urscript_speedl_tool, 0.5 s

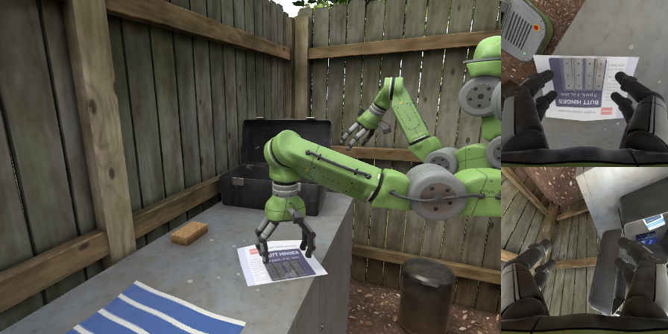R 416 194 1200, -36 82 44, -74 4 -67, 99, tips 18 -58 147, 18 58 147, -18 58 147, -18 -58 146. L 75 373 660, 0 100 0, -98 0 -20, 91, tips 18 53 147, 18 -53 147, -18 -53 147, -18 53 147. Camera 427, -1 23 97, 100 3 0

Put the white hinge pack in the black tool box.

speedl(in_tool([0.000, 0.000, 0.000, 0.00, 0.00, 0.00]), a=5) # right
rq_move(54) # right
set_thumb([0.000, 0.000, 0.000]) # right
set_index([0.000, 0.000, 0.000]) # right
set_middle([0.000, 0.000, 0.000]) # right
set_ring([0.000, 0.000, 0.000]) # right
speedl(in_tool([-0.002, 0.001, 0.062, 0.00, 0.00, 0.00]), a=5) # left
rq_move(71) # left
set_thumb([0.000, 0.000, 0.000]) # left
set_index([0.000, 0.000, 0.000]) # left
set_middle([0.000, 0.000, 0.000]) # left
set_ring([0.000, 0.000, 0.000]) # left
